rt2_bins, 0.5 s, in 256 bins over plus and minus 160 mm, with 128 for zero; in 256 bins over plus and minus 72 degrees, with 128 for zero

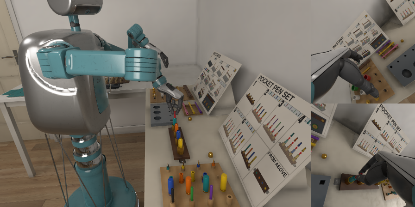R 473 -115 98, 0 0 -100, 87 -49 0, 0, tips 16 37 124, 16 54 126, 6 46 63. L 409 238 225, 0 0 -100, -100 0 0, 96, tips 15 12 123, 21 -106 124, 4 -106 125. Base. Camera 388 -909 492, 0 92 -40, 100 -3 -7

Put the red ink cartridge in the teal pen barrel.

0 127 129 118 128 128 128 255 127 117 131 127 139 131 128 128 128 128 128 128 128 128 128 0 128 128 128 128 128 128 128 128 128 128 128 128
